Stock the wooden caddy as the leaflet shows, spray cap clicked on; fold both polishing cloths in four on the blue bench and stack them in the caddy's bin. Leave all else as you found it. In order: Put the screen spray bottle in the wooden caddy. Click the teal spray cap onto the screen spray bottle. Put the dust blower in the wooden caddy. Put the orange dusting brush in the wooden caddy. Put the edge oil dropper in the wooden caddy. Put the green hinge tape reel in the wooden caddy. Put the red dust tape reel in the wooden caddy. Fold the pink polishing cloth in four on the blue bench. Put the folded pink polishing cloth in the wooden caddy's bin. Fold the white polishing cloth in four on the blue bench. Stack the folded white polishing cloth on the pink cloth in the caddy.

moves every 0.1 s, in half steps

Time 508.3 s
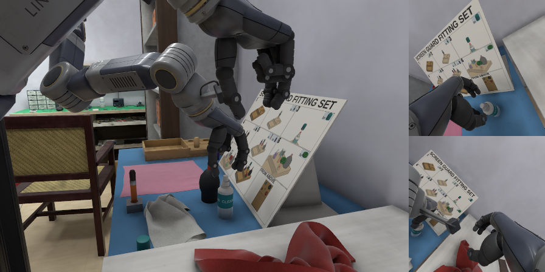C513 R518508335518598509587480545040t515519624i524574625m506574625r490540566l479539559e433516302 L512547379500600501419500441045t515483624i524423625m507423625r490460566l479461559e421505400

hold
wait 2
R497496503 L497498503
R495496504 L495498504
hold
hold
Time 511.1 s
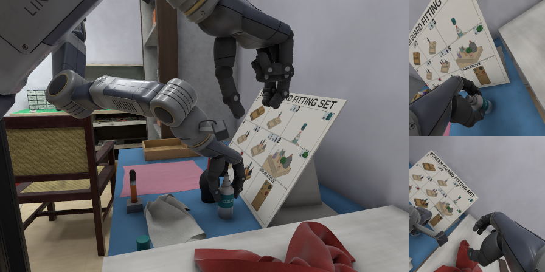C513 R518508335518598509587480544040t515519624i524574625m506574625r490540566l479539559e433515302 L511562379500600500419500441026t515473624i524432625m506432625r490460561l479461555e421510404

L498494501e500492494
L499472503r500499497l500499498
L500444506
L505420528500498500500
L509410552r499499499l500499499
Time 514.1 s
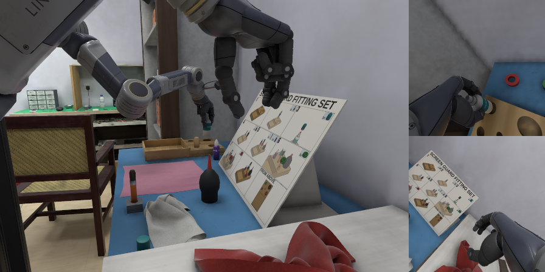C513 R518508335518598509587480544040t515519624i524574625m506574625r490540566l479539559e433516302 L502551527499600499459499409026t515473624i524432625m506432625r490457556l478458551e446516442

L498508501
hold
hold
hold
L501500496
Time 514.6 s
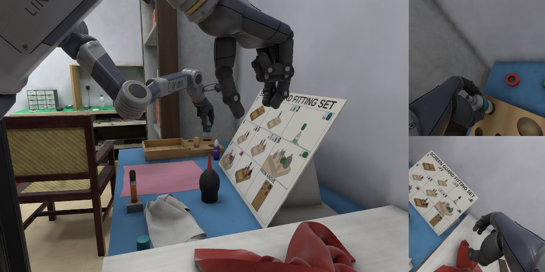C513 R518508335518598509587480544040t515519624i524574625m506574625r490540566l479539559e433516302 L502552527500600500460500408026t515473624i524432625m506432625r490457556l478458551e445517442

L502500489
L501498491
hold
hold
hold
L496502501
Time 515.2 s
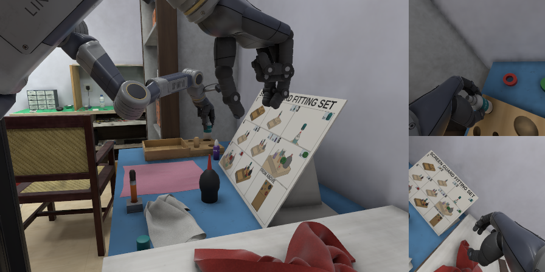C513 R518508335518598509587480544040t515519624i524574625m506574625r490540566l479539559e433516302 L503552526500600500460500408026t515473624i524432625m506432625r490457556l478458551e445517441

L496504501
L496506501
L496508501
L496510501
L498510501
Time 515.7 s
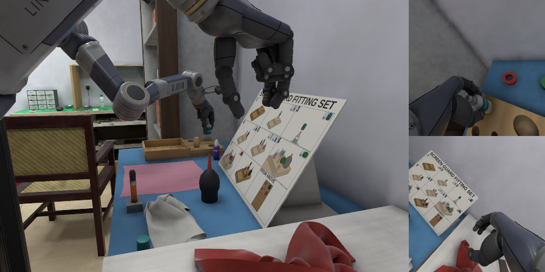C513 R518508335518598509587480544040t515519624i524574625m506574625r490540566l479539559e433516302 L503555526500600500460500408026t515473624i524432625m506432625r490457556l478458551e444518442

L498510501
L496510501
L498514501
L497518499
L498500501
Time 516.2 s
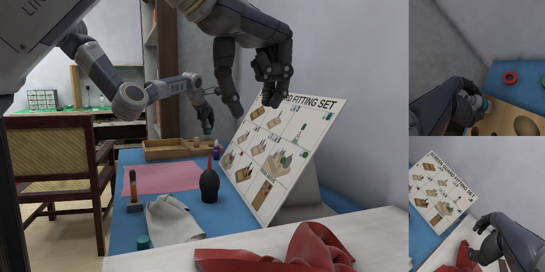C513 R517508335518598509587480544040t515519624i524574625m506574625r490540566l479539559e433516302 L502555526501600500460501408026t514472624i524432625m506432625r490457556l478458551e444518442

hold
hold
hold
hold
hold
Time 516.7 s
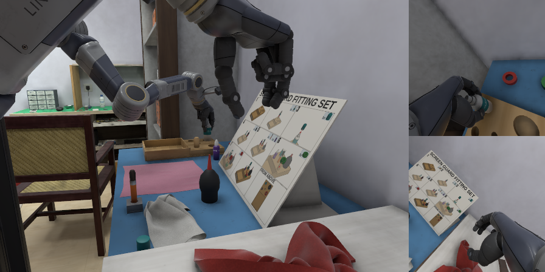C513 R518508335518598509587480544040t515519624i524574625m506574625r490540566l479539559e433516302 L503555526500600500460500408026t514473624i524432625m506432625r490457556l478458551e444518442

L497490497
L497482497t504476492m500511496
L497484499500500500500
L496492501
hold
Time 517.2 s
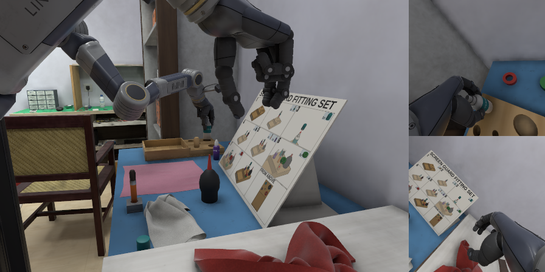C513 R518508335518598509587480544040t515519624i524574625m506574625r490540566l479539559e433516302 L502553525500600500460500408026t515473624i524432625m506432625r490457556l478458551e445517441

hold
hold
L499500503
L497500505
L498502507
L499506504
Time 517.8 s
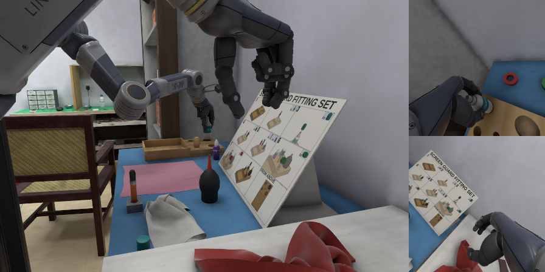C513 R518508335518598509587480544040t515519624i524574625m506574625r490540566l479539559e433516302 L502553526500600499460499408026t515473624i524432625m506432625r490457556l478458551e445517442

L498508501
L496510501
L496510501
L498510501
L498510501
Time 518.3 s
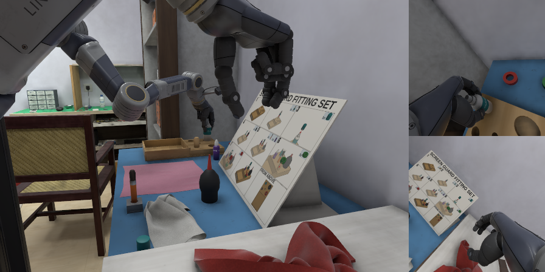C513 R517508335518598509587480544040t515519624i524574625m506574625r490540566l479539559e433516302 L503555526500600500460500408026t515473624i524432625m506432625r490457556l478458551e444518442

L498514501
L499500503500500500500
L498498501
hold
hold
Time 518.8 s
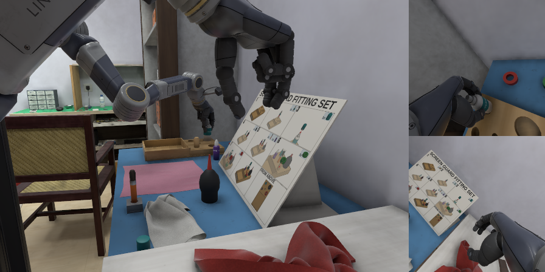C513 R518508336518598509587480544040t515519624i524574625m506574625r490540566l479539559e433516302 L503556527500600500460500408026t515473624i524432625m506432625r490457556l478458551e444518442

hold
L497498499
hold
L497492499
L497482499
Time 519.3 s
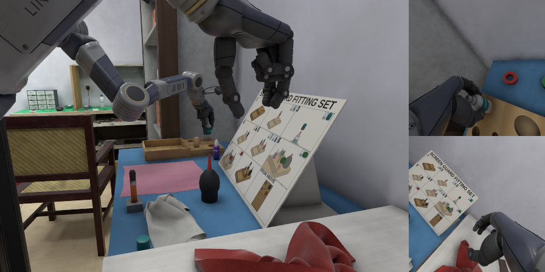C513 R518508335518598509587480544040t515519624i524574625m506574625r490540566l479539559e433516302 L502554526500600500460500408026t515473624i524432625m506432625r490457556l478458551e444518442

L497482499
hold
L496498501498500501500
hold
hold
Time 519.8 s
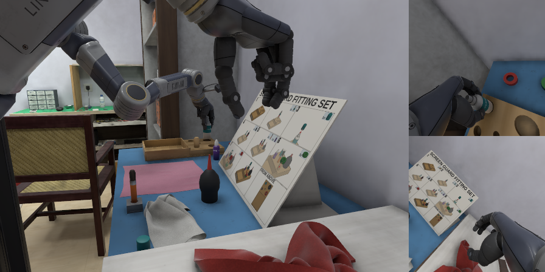C513 R518508335518598509587480544040t515519624i524574625m506574625r490540566l479539559e433516302 L502553526500600499460499408026t515473624i524432625m506432625r490457556l478458551e445517442

hold
L497502503
L496504506
L496508506
L497508503
L497508503
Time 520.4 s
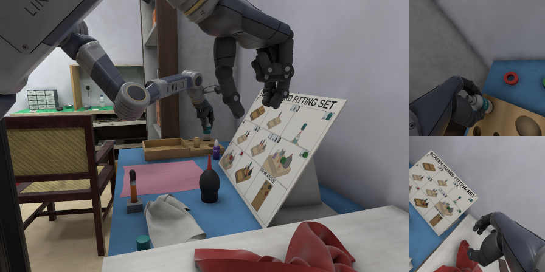C513 R518508335518598509587480544040t515519624i524574625m506574625r490540566l479539559e433516302 L502554527500600499460499408026t515473624i524432625m506432625r490457556l478458551e444518443

L496508501
L496510501
L498510501
L498508501
L498508501
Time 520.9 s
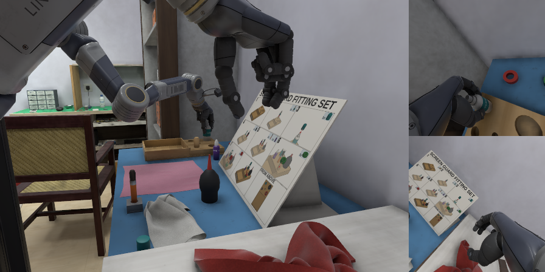C513 R518508335518598509587480544040t515519624i524574625m506574625r490540566l479539559e433516302 L502557527500600499460499408026t515473624i524432625m506432625r490457556l478458551e443519443

L498510501
L498510501
L496508501
L496508501
L498510501
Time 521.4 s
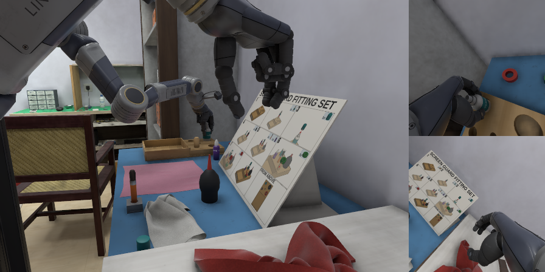C513 R518508335518598509587480544040t515519624i524574625m506574625r490540566l479539559e433516302 L502560527500600499460499408026t515473624i524432625m506432625r490457556l478458551e442520443

L498510501
hold
hold
hold
L499500503500500500500
hold
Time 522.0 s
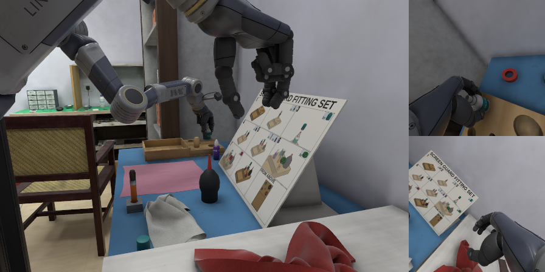C513 R518508335518598509587480544040t515519624i524574625m506574625r490540566l479539559e433516302 L502561527500600500460500408026t515473624i524432625m506432625r490457556l478458551e442520443

hold
hold
hold
L498498501
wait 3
Lt501485496i498509498m500506498
Lt500497500i500502500m500501500
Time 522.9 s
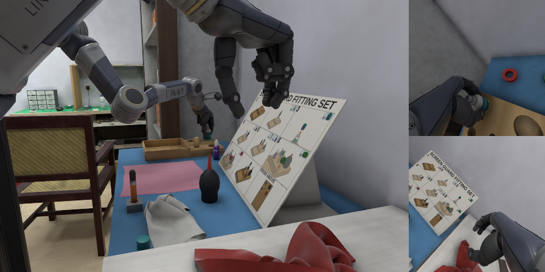C513 R518508335518598509587480544040t515519624i524574625m506574625r490540566l479539559e433516302 L502560527500600500460500408026t515473624i524432625m506432625r490457556l478458551e442520443

Lt500501500i500499500m500499500
Lt500502500i500497500m500498500
Lt500503500i500496500m500496500
Lt500505500i500495500m500495500r500501501l500501501
Lt500505500i500497500r500501502
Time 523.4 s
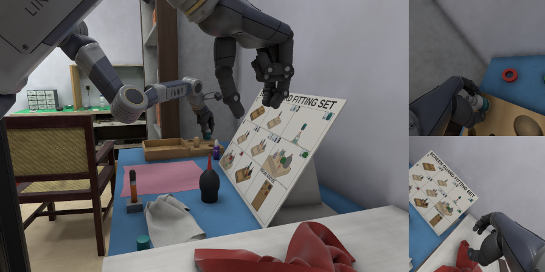C513 R518508335518598509587480544040t515519624i524574625m506574625r490540566l479539559e433516302 L502560527500600500460500408035t515477624i524427625m506427625r490457556l478458551e442520443

Lm500498500r500502506l501502505
Lr500501504l501501504
Ll501501506
L496492501r500502503l500501504
L496470501r500502503l500501504
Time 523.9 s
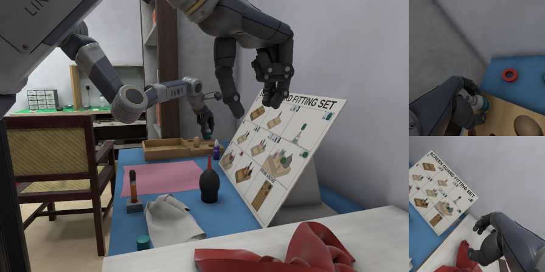C513 R518508335518598509587480544040t515519624i524574625m506574625r490540566l479539559e433516302 L502560527500600500460500408040t515481624i524426625m506425625r490459562l479460557e442520443

L500446494500504500500t500498500i500501500r500500504
L504426482500512500500t501492499i499504499m500503499r500499502l501500500
L507420460500520500500t500498500i500501500m500501500r500499502l501500500
L510424429500528500500t500492499i499504500m500504500r500500499l500500499
L508442404498528501500t499503501i500500501m500500501r500500501l500500501e488494451
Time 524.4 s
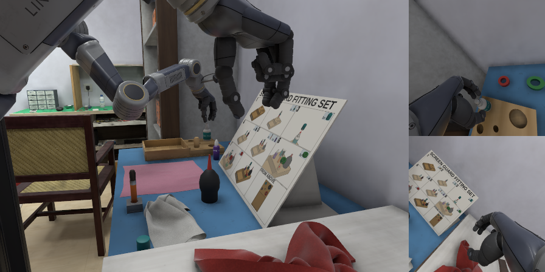C513 R518508335518598509587480544040t515519624i524574625m506574625r490540566l479539559e433516302 L504541518500600500447500415033t515476624i524428625m506427625r490460565l479461559e444517439

L501468390498520501500e470504443
L498490382500510500500m500499500e453514442
L500502380t500502500
L504506380
L508506381498498501500
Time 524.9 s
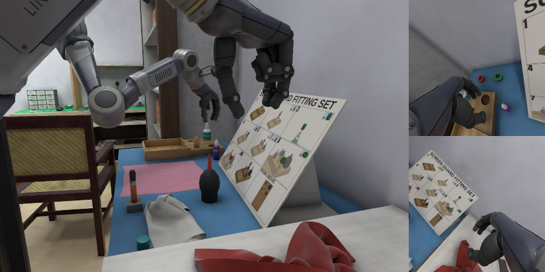C513 R518508335518598509587480544040t515519624i524574625m506574625r490540566l479539559e433516302 L505538485501600501439501420036t514479625i523428626m506428625r490460566l479461560e431520424

L513504382499496503500
L517502382e476488460
L519502382498498501500e480482460
L519502382e485482467
L515502383e488482470
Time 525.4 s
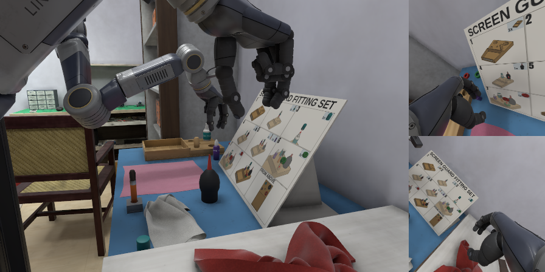C513 R518508335518598509587480544040t515519624i524574625m506574625r490540566l479539559e433515302 L510539452500600500441500419036t515479625i523428626m506428625r490460566l479461560e424518414

L513502382500502500500e490482472
L508502381e492478471
L504502380e494476470
L498504380498502501500e493476473
L490504381498504501500e491476473
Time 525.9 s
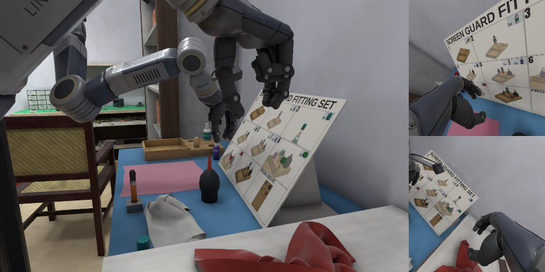C513 R518508335518598509587480544040t515519624i524574625m506574625r490540566l479539559e433516302 L512540418500600500440500420036t515479625i523428626m506428625r490460566l479461560e421512406

L483506381500508500500e489476474
L474510384500510500500e485478475
L465518389497512499500
L454526395497514499500
L442534402498516501500
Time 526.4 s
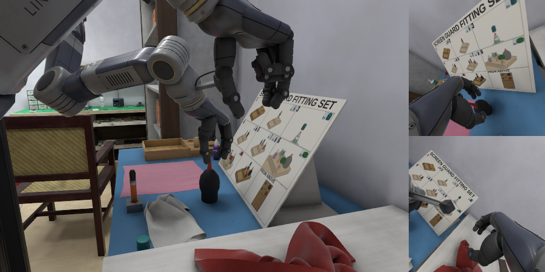C513 R518508335518598509587480544040t515519624i524574625m506574625r490540566l479539559e433516302 L505544386500600500433500426036t515479625i523428626m506428625r490460566l479461560e416508400

L433538408500514500500
L428540412500512500500
L423540414498512501500e462498487
L421538417498512501500e464494487
L422534419500512500500e473490488
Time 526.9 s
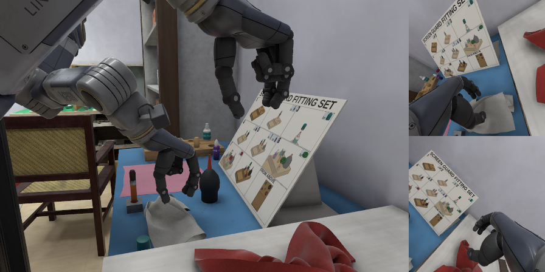C513 R518508335518598509587480544040t515519624i524574625m506574625r490540566l479539559e433516302 L485555361500600500424500435036t515479625i523428626m506428625r490460566l479461560e405508397

L430530429500512500500e482488489
L446522446498510501500
L463514466498508501500
L482506485
hold
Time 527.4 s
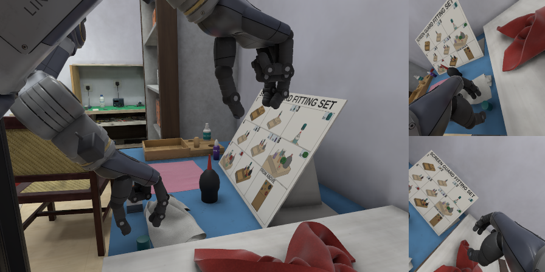C513 R518508335518598509587480544040t515519624i524574625m506574625r490540566l479539559e433515302 L472561348500600500419500441036t515479625i523428626m506428625r490460566l479461560e402507395

hold
hold
hold
L498520501
L498540501
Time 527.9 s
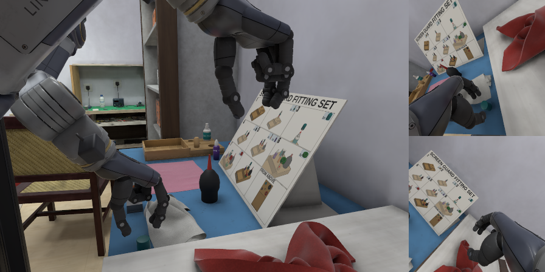C513 R518508335518598509587480544040t515519624i524574625m506574625r490540566l479539559e433515302 L472563348500600500419500441036t515479625i523428626m506428625r490460566l479461560e403507395

L501544502
L501538502
L499522503
hold
hold
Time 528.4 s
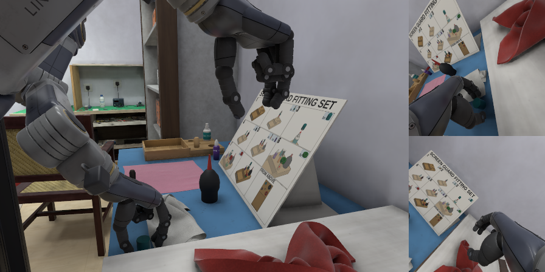C513 R518508335518598509587480544040t515519624i524574625m506574625r490540566l479539559e433515302 L473571348500600500419500441036t515479625i523428626m506428625r490460566l479461560e406507396

Lt500495500i500506500m500504500
Lt500487500i500512500m500512500
Li500507500
Lt500495500i500507499m500505500
Lt501497499i500505499
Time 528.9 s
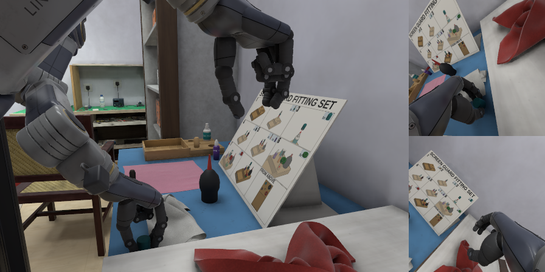C513 R518508335518598509587480544040t515519624i524574625m506574625r490540566l479539559e433515302 L473571348500600500419499441018t514470625i524437626m506437625r490460566l479461560e406507396

Lt502488495i499509497m500505497r500500498l500500498
Lt503480493i498511496m499508496r500500497l501500497
Lt502488496i498507497m500504498
Lt502486496i498509497m500505498r500500497l501499497
Lt502484495i498510497r500500497
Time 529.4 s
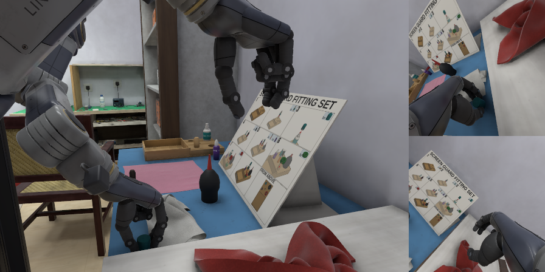C513 R518508335518598509587480544040t515519624i524574625m506574625r490540566l479539559e433515302 L473571348500600500419499441016t515469624i524438625m506438624r490460562l479460556e406507396

Ll500500498
L499494503r500500497l500500498
L501474504m499506498l500500498
L509450508
L532430525500502500500r500499498l500499498
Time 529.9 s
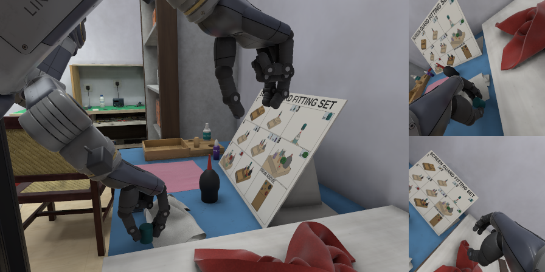C513 R518508335518598509587480544040t515519624i524574625m506574625r490540566l479539559e433515302 L474566349500600500419499441015t514468624i524438626m506439624r491460559l479460554e404507396

L555422543e501496497
L565428562
L565438575t503482494i498512496m500506497r499499499l500499499
L563446586t502483495m500506498r499499499l500499499
L557452593t503480493m500507497
